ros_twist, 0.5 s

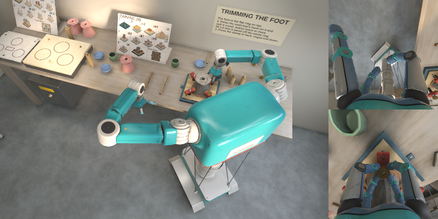R 423 -193 92, 1 0 -100, -76 65 0, 23, tips 0 -18 122, 19 0 122, 0 18 122, -18 0 122. L 352 377 174, 0 1 -100, 100 -5 0, 22, tips 0 18 111, 94 0 110, 0 -17 111, -94 0 110. Base. Camera -308 513 1256, 47 -21 -86, -41 -91 0

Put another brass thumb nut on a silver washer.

right_twist: {linear: {x: 0.000, y: 0.000, z: 0.000}, angular: {x: 0.00, y: 0.00, z: 0.00}}
right_gripper: {position: 0.031}
right_thumb: {thumb_x: 0.000, thumb_y: -0.025, thumb_z: 0.009}
right_index: {index_x: 0.034, index_y: 0.002, index_z: 0.013}
right_middle: {middle_x: -0.004, middle_y: 0.033, middle_z: 0.013}
right_ring: {ring_x: -0.030, ring_y: 0.002, ring_z: 0.011}
left_twist: {linear: {x: 0.000, y: 0.000, z: 0.000}, angular: {x: 0.00, y: 0.00, z: 0.00}}
left_gripper: {position: 0.022}
left_thumb: {thumb_x: 0.000, thumb_y: 0.000, thumb_z: 0.000}
left_index: {index_x: 0.000, index_y: 0.000, index_z: 0.000}
left_middle: {middle_x: 0.000, middle_y: 0.000, middle_z: 0.000}
left_ring: {ring_x: 0.000, ring_y: 0.000, ring_z: 0.000}
cmd_vel: {linear: {x: 0.000, y: 0.000}, angular: {z: 0.000}}
